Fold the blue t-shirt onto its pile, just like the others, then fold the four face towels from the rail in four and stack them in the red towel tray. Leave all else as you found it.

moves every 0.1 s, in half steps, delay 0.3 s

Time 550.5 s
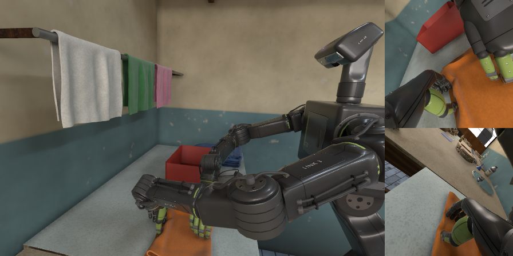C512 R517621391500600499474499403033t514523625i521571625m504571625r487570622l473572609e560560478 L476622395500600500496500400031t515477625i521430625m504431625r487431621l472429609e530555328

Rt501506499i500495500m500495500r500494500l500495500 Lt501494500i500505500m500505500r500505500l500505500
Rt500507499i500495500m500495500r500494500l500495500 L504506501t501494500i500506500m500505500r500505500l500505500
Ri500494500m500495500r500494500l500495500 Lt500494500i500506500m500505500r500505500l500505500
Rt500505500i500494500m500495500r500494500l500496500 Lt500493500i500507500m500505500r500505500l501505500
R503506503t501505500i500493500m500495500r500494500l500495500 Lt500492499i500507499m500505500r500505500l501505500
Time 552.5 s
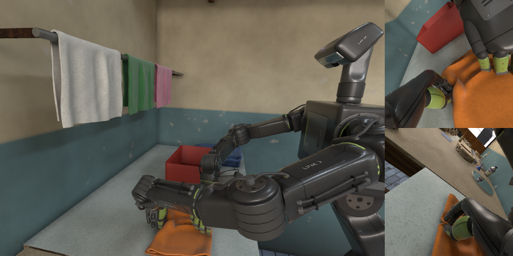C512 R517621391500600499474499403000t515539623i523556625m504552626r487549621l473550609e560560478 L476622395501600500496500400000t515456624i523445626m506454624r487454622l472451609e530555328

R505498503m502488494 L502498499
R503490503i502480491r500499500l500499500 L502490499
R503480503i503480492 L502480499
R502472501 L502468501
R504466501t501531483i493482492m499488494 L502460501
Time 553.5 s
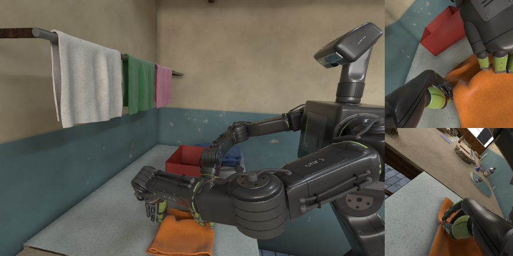C512 R517613391500600499474500403000t516542623i523556626m502549625r487547621l473549609e559555480 L476614395500600500496500400000t515455624i523444626m506454624r487454622l472451609e529551325

L502490501
hold
hold
R502496501m499488493 L504496501
R502490501 L504490501
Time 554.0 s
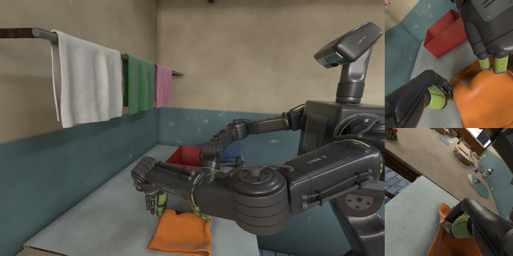C512 R517609391500600500474500403000t520543623i520557626m506550626r487547621l473549609e559554480 L476609395501600500496500400000t515455624i523444626m506454624r487454622l472451609e529549324

R502482501 L502482501
R504474501500502500500 L502474501
R504468499 L502466501
R502462499 L502460501500502500500e496478501
R504458499 L503458503e495478503
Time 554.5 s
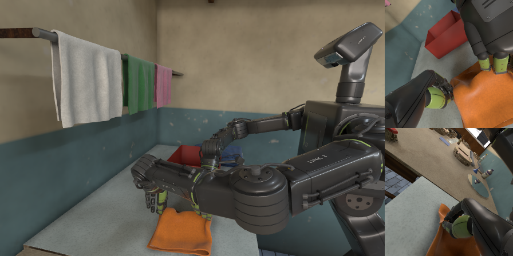C512 R517606391500600500474500403000t520543623i520557626m506550626r487547621l473549609e559552481 L476606395501600500496500400000t515455624i523444626m506454624r487454622l472451609e529548324

R504458501498502501500 L503458503500502500500e495478503
R502458501e495474505 L503458505e499480502
R503458503500502500500 L504456507500502500500
R505458505500504500500 L504458507
R506458509 L505458511500504500500
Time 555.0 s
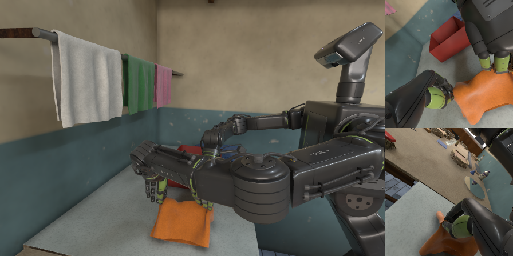C512 R517596391500600499473499404000t520543623i520557626m506550626r487547621l473549609e557546482 L476596395501600500494500400000t515455624i523444626m506454624r487454622l472451609e528542323

R506458509500502500500 L506458513
R507462511500502500500 L504462515500502500500
R505466509500502500500 L506468513500502500500
R504474507500502500500 L505472511
R506482507 L504480507
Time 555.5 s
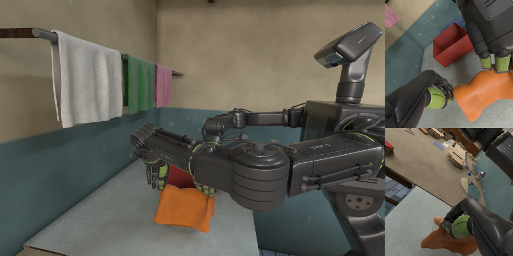C512 R518585392500600499470499405000t520543623i520557626m506550626r487547621l473549609e557540484 L477585398501600500492500400000t515455624i523444626m506454624r487454622l472451609e527538325

R505490505 L503490505
hold
L502496501
hold
hold
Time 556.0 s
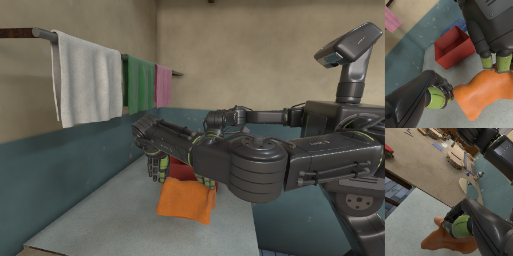C512 R519581394500600499469499405000t520543623i520557626m506550626r487547621l473549609e558538485 L477581400501600500491500400000t515455624i523444626m506454624r487454622l472451609e527536326

hold
hold
hold
hold
hold
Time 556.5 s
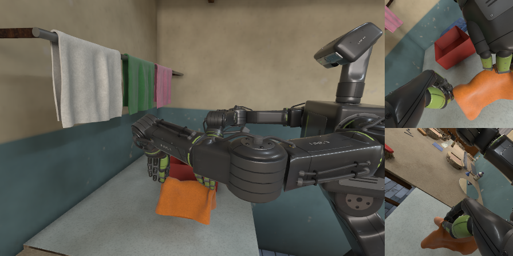C512 R518581394500600499469499405000t520543623i520557626m506550626r487547621l473549609e558538485 L477581400501600500491500400000t515455624i523444626m506454624r487454622l472451609e527536326

hold
hold
hold
R502496501
hold
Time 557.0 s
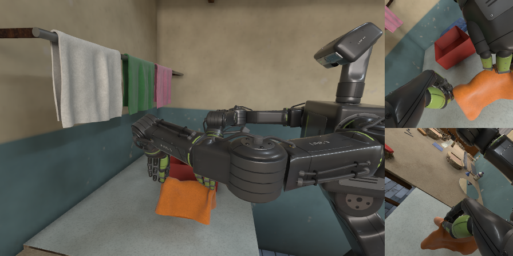C512 R518581393500600499469499405000t520543623i520557626m506550626r487547621l473549609e558538485 L477581400501600500491500400000t515455624i523444626m506454624r487454622l472451609e527536326

hold
R506492507 L506492509499500502500
R510484516498500499500 L512484515499500504500
R515476525497500497500 L516476523500500506500
R518472528497500495500 L520470528498500507500
R519466534497500495500 L521466534496500507500
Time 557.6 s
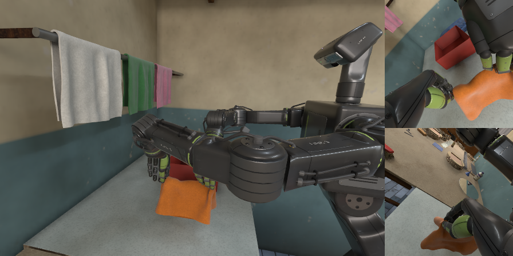C512 R519580394500600499469499405000t520543623i520557626m506550626r487547621l473549609e558538487 L477580401500600500491500400000t515455624i523444626m506454624r487454622l472451609e527535326

R520462536495498495500 L522464536496500509500
R521462538495498495500e509496516 L524462537496500509500e497470513
R522462537494498493500e519488532 L524462537498500509500
R523462539494500493500 L524460537498498509500
R521464538497500495500 L524462535496498509500
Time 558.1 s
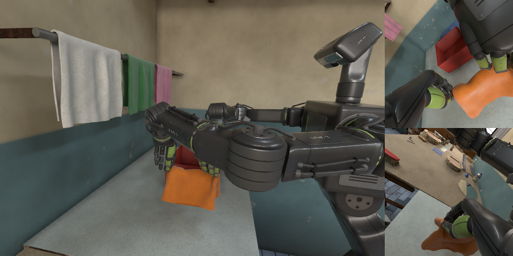C512 R523572403504600495470497405000t520543623i520557626m506550626r487547621l473549609e562536495 L482572409493600498491497400000t515455624i523444626m506454624r487454622l472451609e526529328

R519468534497498495500 L521466534496500509500
R517468531497498495500 L518470530498500507500
R514476523497500495500 L516476523500500506500
R510482516497500497500 L512482515499500504500
R506490507 L506488507
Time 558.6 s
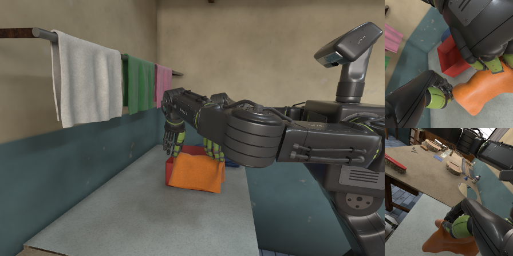C512 R528563412509599491471494405000t520543623i520557626m506550626r487547621l473549609e568533503 L487563418484599495492494400000t515455623i523444626m506454624r487454622l472451609e525522332

hold
R502498499
hold
R504498499
hold
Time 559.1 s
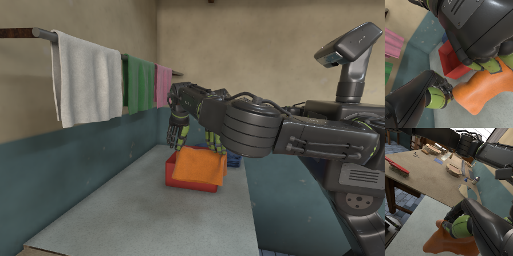C512 R530560415511599489471493405000t520543623i520557626m506550626r487547621l473549609e569533505 L489560421482598494493493401000t515455623i523444626m506454624r487454622l472451609e525521334

hold
B503494499
B507483496
B513471494
B517460491
B521451489
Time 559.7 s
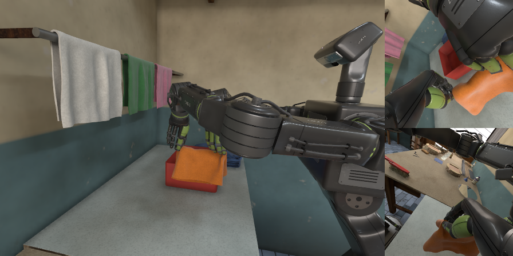C512 R529559417511599490471494405000t520543623i520557626m506550626r487547621l473549609e569533508 L488560423482598495492494401000t515455623i523444626m506454624r487454622l472451609e524521337

B523445488
B524444488
B523446488
B521451489
B518458490
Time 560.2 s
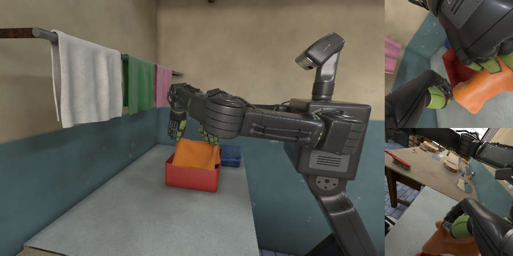C512 R526560453511599489466493406000t520543623i520557626m506550626r487547621l473549609e570533539 L485560460482598495488492401000t515455623i523444626m506454624r487454622l472451609e518521370

B514468493
B508480496
hold
hold
hold
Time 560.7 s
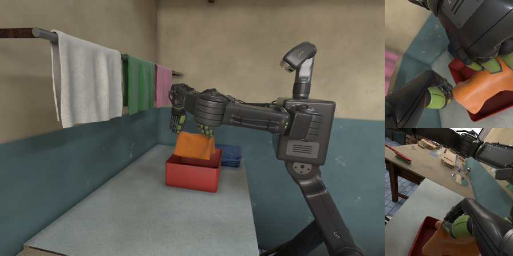C512 R525560478510599488464492407000t520543623i520557626m506550626r487547621l473549609e571533563 L484560487482598495485492401000t515455623i523444626m506454624r487454622l472451609e514521395

hold
hold
hold
hold
hold
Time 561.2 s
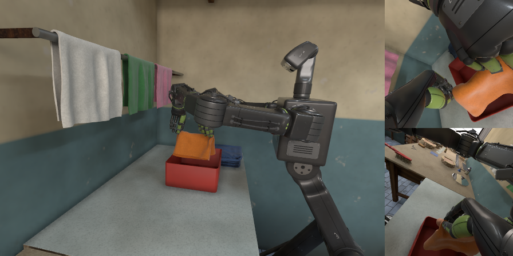C512 R525560476510599489464493407000t520543623i520557626m506550626r487547621l473549609e571533563 L484560485482598496485493401000t515455623i523444626m506454624r487454622l472451609e514521395

hold
hold
hold
hold
hold
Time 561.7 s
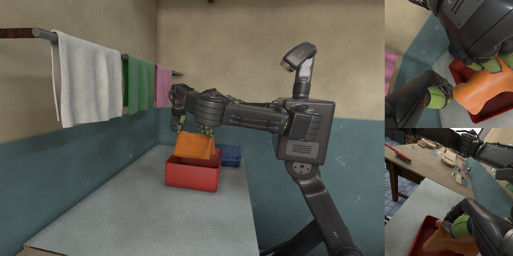C512 R525560477510599489464493407000t520543623i520557626m506550626r487547621l473549609e571533563 L485560485482598496485493401000t515455623i523444626m506454624r487454622l472451609e514521395

hold
hold
hold
hold
hold
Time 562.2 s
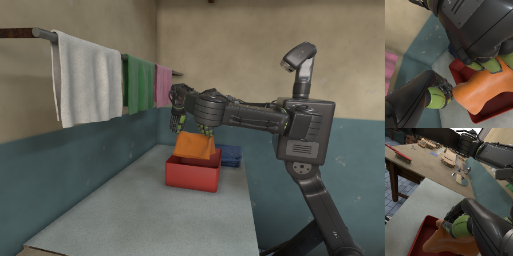C512 R525560477510599489464493407000t520543623i520557626m506550626r487547621l473549609e571533563 L485560485482598496485493401000t515455623i523444626m506454624r487454622l472451609e514521395

hold
hold
hold
hold
hold
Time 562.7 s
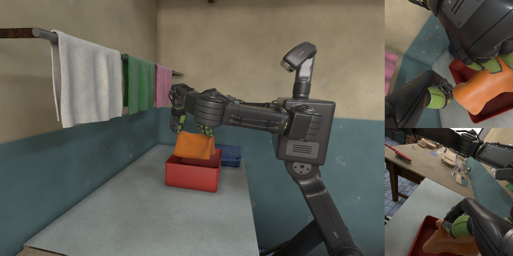C512 R525560477510599489464493407000t520543623i520557626m506550626r487547621l473549609e571533563 L485560485482598496485493401000t515455623i523444626m506454624r487454622l472451609e514521395

hold
hold
R506506500498500501500 L506506498498500501500
R510516499494500502500 L510516499494500502500
R516528498492500502500 L514526498492500502500
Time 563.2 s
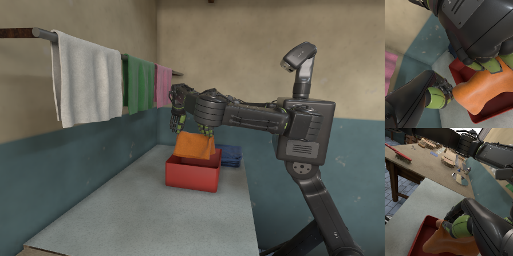C512 R525560477510599489464493407000t520543623i520557626m506550626r487547621l473549609e571533563 L485560485482598496485493401000t515455623i523444626m506454624r487454622l472451609e514521395

R518536499491500505500 L518534499490500501500
R519544501489500505500 L518542499488498501500
R519548501487500506500 L516546500488498503500
R515550502487500506500 L512548499486500504500
R509550502488500503500 L509548502486500502500
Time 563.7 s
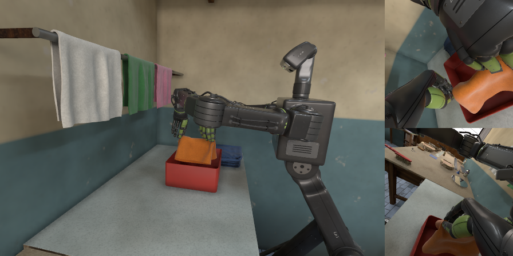C512 R529570476507598480464484408000t520543623i520557626m506550626r487547621l473549609e576541567 L488570485481597486486484402000t515455623i523444626m506454624r487454622l472451609e514523397

R507550502490498503500 L507550504488500501500e498508525
R503552505491500505500e525536508 L503552503490500503500
R504554507489500505500e529536507 L503550505490500503500
R506552507491500505500 L506550507490500503500
R506550509492500502500 L506550509490500503500
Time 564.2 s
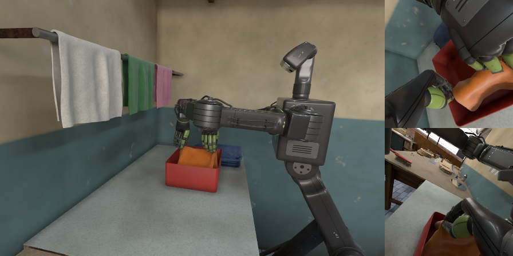C512 R530582477504595471465474410000t520543623i520557626m505550626r487547621l473549609e583553570 L489583485479595476486473405000t515455623i523444626m506454624r487454622l472451609e513526402

R506546513492500502500 L506544513492500502500
R507538525 L509538525496500501500
R509532535 L509534535
R513526540502500499500 L511526541
R511522542504500499500 L511520542
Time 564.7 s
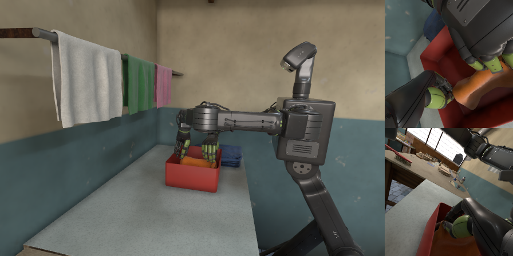C512 R531596481501593464466466412000t520543623i520557626m505550626r487547621l473549609e591562571 L490596489478593469487466407000t515455623i523444626m506454624r487454622l472451609e513531410

R511516541504500499500 L511514541
R510512537 L510512539
R508506531502500499500 L508506531
R508502521 L508500521
R505498509502500499500 L505498509
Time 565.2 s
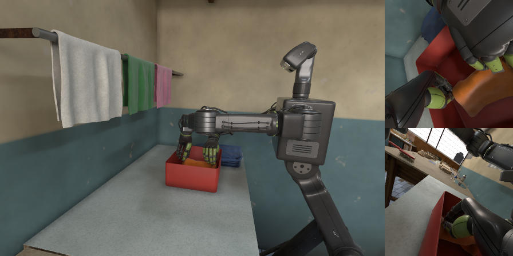C512 R533602492501594465466468412000t520543623i520557626m505550626r487547621l473549609e599563575 L493602501478592469487466407000t515455623i523444626m506454624r487454622l472451609e515535422

hold
hold
hold
R501498498
hold
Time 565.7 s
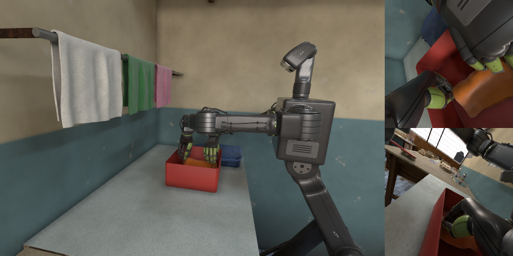C512 R534602495502594466466469411000t520543623i520557626m505550626r487547621l473549609e601562576 L493602504478593469487466407000t515455623i523444626m506454624r487454622l472451609e516536425

L501496496
R501498496
hold
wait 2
R503500503504500499500 L503500503
R505504509506500498500 L505504509502500499500
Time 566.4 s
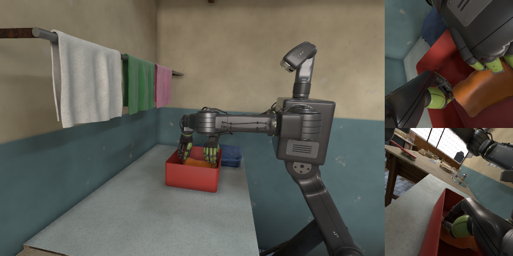C512 R534602495502594466466469411000t520543623i520557626m505550626r487547621l473549609e601562575 L493602504478593469487466407000t515455623i523444626m506454624r487454622l472451609e516536425

R506506515507500496500e499490504 L504508515504500499500
R505510519509500495500e500486506 L505510519504500499500
R506512521512500497500 L506512523504500501500
R506516523514500496500 L508516523506500500500
R508518521513500494500 L508520521506500498500
R507520517515500494500 L505520519506500500500
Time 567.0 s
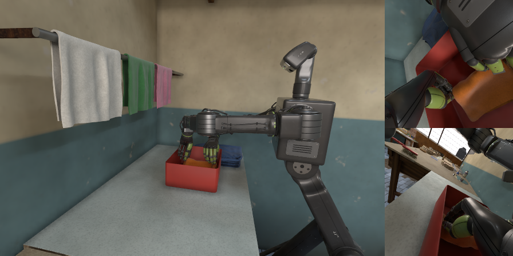C512 R535604500504596472465475409000t520543623i520557626m505550626r487547621l473549609e601559577 L494604508479593471487468406000t515455623i523444626m506454624r487454622l472451609e517538429

R504522515515500494500 L505522517508500500500
R504524514515500494500 L504524514508500500500e506516509
R505524511513500494500 L503524512508498500500e506514507
R505522509512500497500 L505522511508500500500
R504518507510500497500 L504518507506500498500
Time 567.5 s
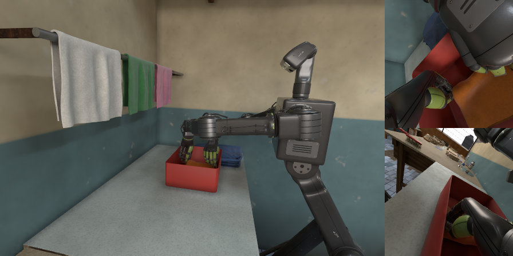C512 R536611506509598485464489407000t520543623i520557626m505550626r487547621l473549609e600558577 L495611514480595477487474404000t515455623i523444626m506454624r487454622l472451609e519543432

R501512504507500496500 L503510503504500499500
R502506501 L502504499
hold
R501500498
hold
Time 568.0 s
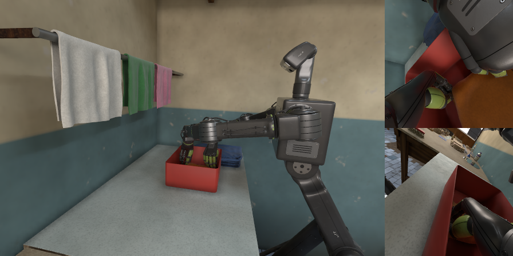C512 R537616509513599494464499407000t520543623i520557626m505550626r487547621l473549609e599558576 L496616517481596482487479403000t515455623i523444626m506454624r487454622l472451609e520546433

R501498498t500530483i499478490 Lt504468482i496522490r500499500
Rt499521490i500486494m499495496r500505501l499505501 Lt503479489i497514493m499500498r500494500l499495501
Rt496500498i500499498m498509499r499514501l498511501 Lt501501498i498500498m500488502r499488501l499490501
R501496498t494485501i499509499m499513500r500516501l499516500 L501496498502500501500t500517501i498489500m499484502r500485500l500484500
Rt494482501i499509499m500517500r501510499l500515499 L501494498t500521502i498489500m499481503r500484500l500482500
R501494496501500502500t496482502i499510500m500515501r501509499 L503494497t500519502i499490500m499488501l501490499
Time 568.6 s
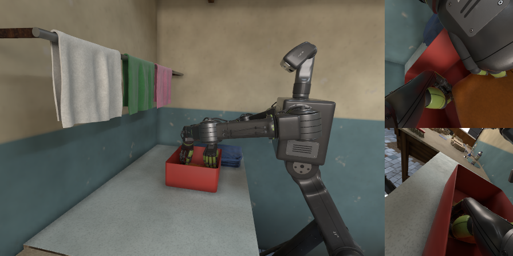C512 R537616509513599494464499407000t520543623i522559626m504551625r487553622l472554610e599559576 L496616517481596482487479403000t515455623i523443626m505450623r487448622l471446610e520546433

Rt499493501i500504500m500512500l501505500 L503494497502500499500t500507500l501496499
Rt500499500i500500501m500503500 Lt500501500i500500499
R501496498t501502500i500499500m500498500 L501496498502500499500i500502500
Rt501504500m500501500r500497500l500498500 Lt500499500
Rt501507499i500498499m500501500l500497500
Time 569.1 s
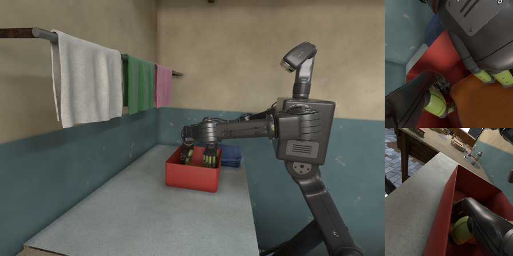C512 R537615509512599494464498407030t515525624i521568625m504571625r488568621l472569609e599558576 L496615517480597483487480403028t515475624i521431625m504432626r487432622l472431609e520546432

Rt501511498i500496499m500500499
hold
Rm500498500
Rt499500500r500499500l500499500 L503496497
R501492498t499497501i500501501 L503490497502500501500
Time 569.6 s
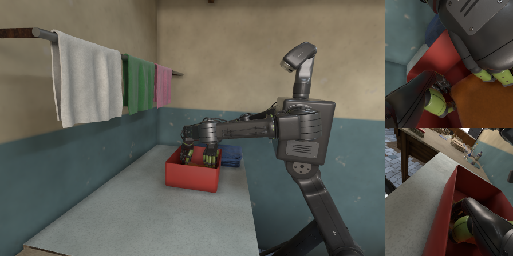C512 R537615509512599494464498407017t516535623i521564624m504570624r488565621l473567610e599558576 L496615517480597484487481403027t515474624i521433626m504432626r487432622l472431609e520546432

R501482498r500498500l500498500 L501482496504500501500
R499470498t500497501 L500470494506500498500
R499460498 L500460494508500498500
R501452498t500493501i500502500m500499501r500505500l500505500 L500452494510500499500
R503448495 L502446493512500499500
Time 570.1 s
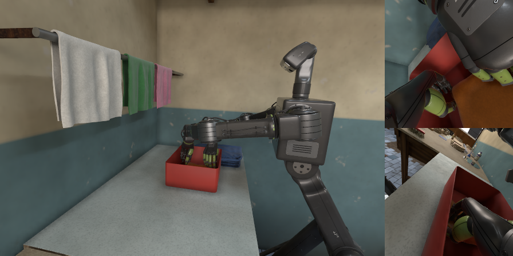C512 R537612509512599494464498407018t515534623i521565625m504569625r488563621l473565610e599557577 L496612517480597486487483402027t515474624i521433626m504432626r487432622l472431609e518545429

R501460496499500498500m500499500 L502460493
L501482496504500499500
L501496498
hold
hold
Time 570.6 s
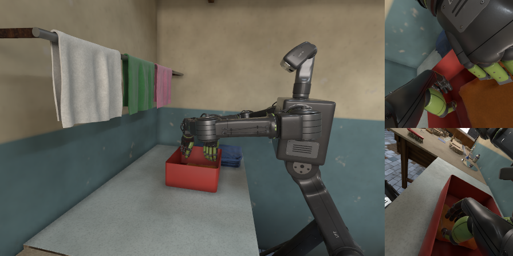C512 R537602508513599494464499407025t515527624i521567625m504567625r488568621l473570610e598553578 L496602517481598494486491401027t515474624i521433626m504432626r487432622l472431609e516542424

R501488496t500492500i500507500m500507500r500507500l500507500 L501488496502500499500t500507500i500493500m500493500r501493500l500492500
R502478493 L500478494504500499500
R502468491t500494500 L500466492506500500500
R499460490502500499500 L501460489506500500500
R500454485 L500454485508500498500
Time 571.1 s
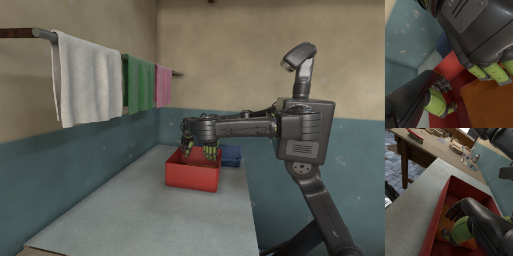C512 R537600508513599493464498407036t515521624i521572625m504573625r488573621l473575610e598553578 L496600516482598495486492401037t515479624i521428626m504427626r488426622l472424609e516541422

R501452481502500499500 L499452482508500498500
R501452479 L497452480508500498500
R500452477 L498454478
R499456473 L499456473
R498458469 L498458469e497472472
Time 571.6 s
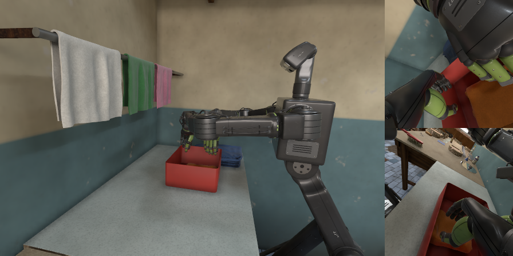C512 R536589505513599495464500407040t515519624i521574625m504574625r488575621l473576610e594548577 L496588513483598502486499401040t515481624i521426626m504425626r488425622l472423609e514537415

R498462468 L499462467e497474472
R498466468e474482488 L498468468e497486474
R499474473 L499476473500500500500
R499482480 L499480482
R501492489 L501490489
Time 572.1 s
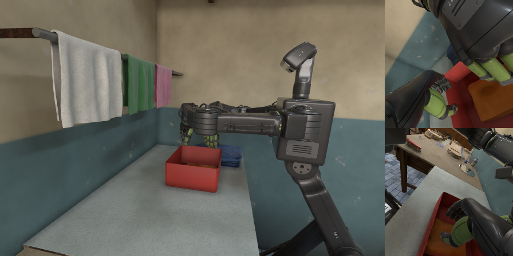C512 R536578497513599495464500407040t515519624i521574625m504574625r488575621l473576610e588544575 L495578506483599502486500401040t515481624i521426626m504425626r488425622l472423609e513532407

hold
L501498498
L501498498
R501500498 L503500497
R498508501502500501500 L508506500498500501500
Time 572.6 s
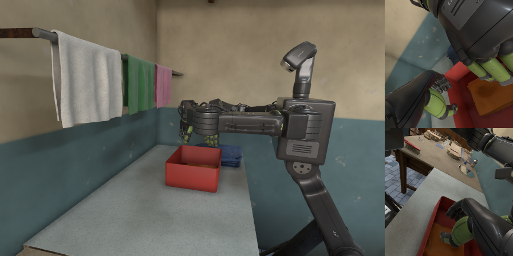C512 R535576495513599495464500407040t515519624i521574625m504574625r488575621l473577610e586543574 L494576503483598502486500401040t515481624i521426626m504425626r488425622l472423609e513531405

R495520503 L513516501496500499500
R489532507504500499500 L519528503494500500500
R488542509504500501500 L524536506494500500500
R489550511504500501500 L525544508491500498500
R489554511506500500500 L524550506489500499500
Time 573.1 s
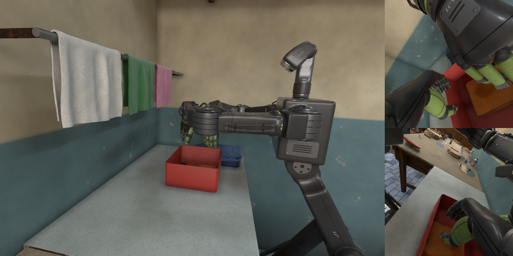C512 R534580496513599497464502407040t515519624i521574625m504574625r488575621l473577610e586545573 L497580504483599500486497401040t515481624i521426626m504425626r488425622l472423609e513532406

R490554509507500502500 L522552506490500501500
R494554508507500502500 L516552506489500499500e503512528
R500556506 L510554506
R503554505e506518498 L505554505496500501500
R503550503 L505552505
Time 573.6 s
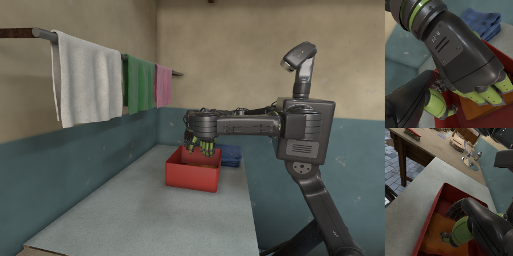C512 R531595499512599502464506407040t515519624i521574625m504574625r488575621l473577610e586550572 L502594506484598490486488402040t515481624i521426626m504425626r488425622l472423609e514536413

R503544503 L503546503
R502534501 L502536501
R502522501 L504526499
R501510498
L501502498
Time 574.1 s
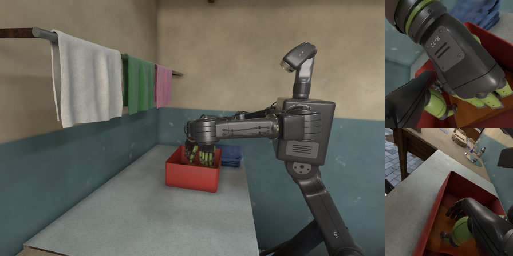C512 R531609501512599502464507407040t515519624i521574625m504574625r488575621l473577610e588556572 L503608507484598488486486402040t515481624i521426626m504425626r488425622l472423609e515543416

hold
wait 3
R502500499502500499500 L501500498
R502504499 L501504498
R501510498 L502510499
R504512499 L502512501
